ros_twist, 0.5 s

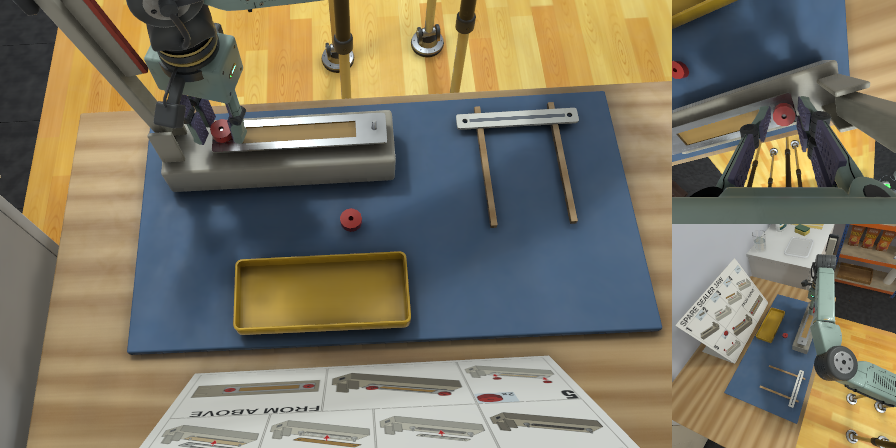R 648 -366 907, 0 0 -100, -43 -90 0, 34. Camera 1113 -260 1580, -42 2 -91, 16 98 -6

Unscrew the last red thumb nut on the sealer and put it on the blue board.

twist: {linear: {x: 0.001, y: 0.001, z: 0.000}, angular: {x: 0.00, y: 0.00, z: -1.33}}
gripper: {position: 0.034}
